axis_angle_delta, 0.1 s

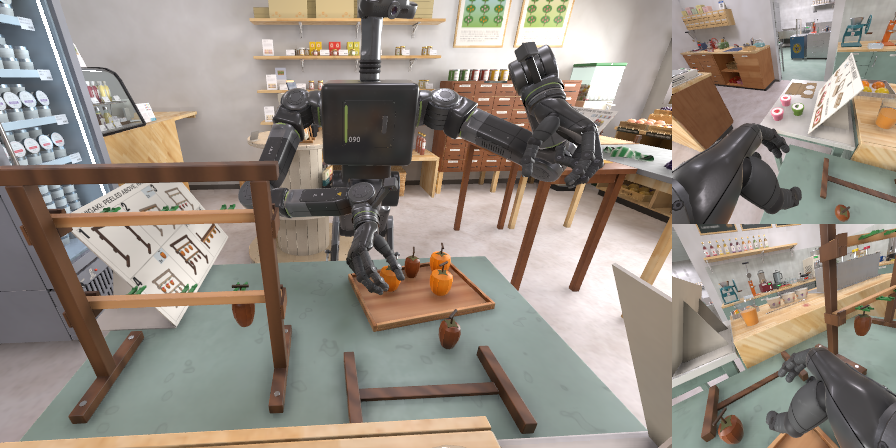R 541 46 121, 54 57 -62, 78 -62 11, 51, tips 15 14 125, 24 79 126, 6 79 126, -10 40 66, -22 39 59. L 521 304 342, 36 -35 -86, -71 -71 0, 51, tips 15 -14 125, 24 -80 125, 6 -80 126, -10 -40 66, -21 -39 59. Base. Camera 1063 -20 491, -90 -7 -43, -8 100 -1

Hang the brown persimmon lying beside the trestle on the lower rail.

right position: 1.3 4.9 -2.0; rotation: -0.16 0.69 0.71 9.0; gripper: 5.1; thumb: -0.1 0.0 0.0; index: 0.0 -0.1 0.0; ring: 0.0 0.0 0.0; little: 0.0 0.0 0.0
left position: 0.0 0.0 0.0; rotation: -0.55 0.68 -0.49 0.1; gripper: 5.1; thumb: 0.0 0.0 0.0; index: 0.0 0.0 0.0; ring: 0.0 0.0 0.0; little: 0.0 0.0 0.0
base: 0.0 0.0 0.0
